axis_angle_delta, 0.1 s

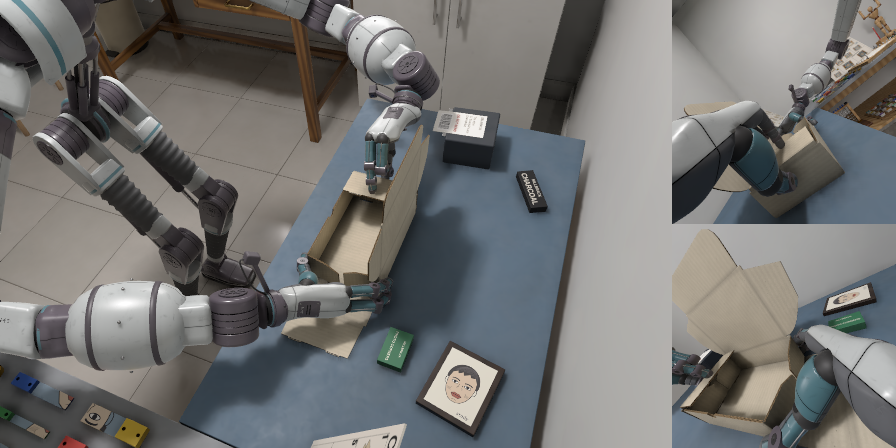R 698 -211 29, -3 88 -47, 100 0 -5, 119, tips 21 -26 143, 30 147 141, 7 146 144. L 694 -7 79, 11 -59 -80, 6 81 -59, 31, tips 21 -23 154, 21 -94 155, 8 -54 93. Base. Camera 973 -712 881, -31 55 -78, 91 40 -8

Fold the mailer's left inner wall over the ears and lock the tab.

right position: -0.2 0.0 0.3; rotation: -0.19 0.12 -0.97 0.1; thumb: 0.2 -0.4 -0.2; index: 0.0 -0.2 0.1; middle: 0.0 -0.1 0.1
left position: -0.1 -0.1 0.0; gripper: 2.9; thumb: 0.1 -0.1 0.0; index: 0.0 0.1 0.0; middle: 0.0 0.0 0.0
base: 0.0 0.0 0.0
